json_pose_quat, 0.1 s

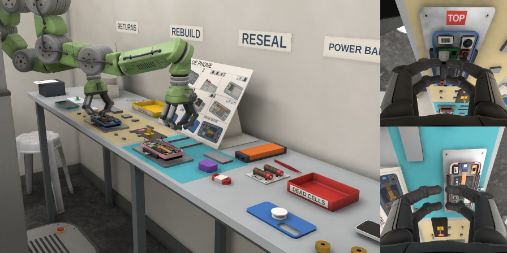R 347 -602 87, 0 0 -100, -100 1 0, 5, tips 18 -11 131, 18 11 131, -18 11 130, -18 -11 131. L 275 -120 38, 0 -24 -97, 100 -3 0, 8, tips 19 12 131, 18 -12 131, -18 -12 131, -18 12 131. Base. Camera -395 -1695 485, 56 78 -28, 81 -58 0
{"right": {"position": [0.347, -0.602, 0.087], "rotation": [0.001, -0.702, 0.712, 0.002], "gripper": 0.005, "thumb": [0.018, -0.011, 0.131], "index": [0.018, 0.011, 0.131], "middle": [-0.018, 0.011, 0.130], "ring": [-0.018, -0.011, 0.131]}, "left": {"position": [0.275, -0.120, 0.038], "rotation": [0.084, 0.712, 0.692, -0.085], "gripper": 0.008, "thumb": [0.019, 0.012, 0.131], "index": [0.018, -0.012, 0.131], "middle": [-0.018, -0.012, 0.131], "ring": [-0.018, 0.012, 0.131]}, "base": [0.000, 0.000, 0.000]}

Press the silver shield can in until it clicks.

{"right": {"thumb": [0.018, -0.010, 0.131]}, "left": {"position": [0.275, -0.119, 0.036], "gripper": 0.004, "thumb": [0.019, 0.011, 0.129], "index": [0.018, -0.008, 0.128], "middle": [-0.018, -0.008, 0.128], "ring": [-0.018, 0.008, 0.129]}}
